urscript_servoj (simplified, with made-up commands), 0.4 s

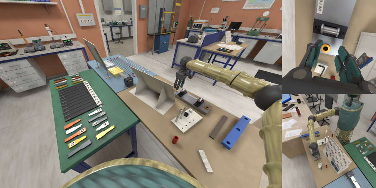R joints 96 24 82 71 97 86 -7, 914 -74 93, 0 0 -100, -80 59 0, 47. Torso joints 605. Base. Camera 131 27 612, 72 24 -66, 32 -95 0
servoj([1.6787, 0.4163, 1.4268, 1.2436, 1.6949, 1.5034, -0.1184])
rq_move(148)
set_torso([0.605])
set_base([0.000, 0.000, 0.0000])

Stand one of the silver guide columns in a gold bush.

servoj([1.7402, 0.5612, 1.4766, 1.5398, 1.7126, 1.5684, -0.4424])
set_base([0.000, 0.000, 0.0004])
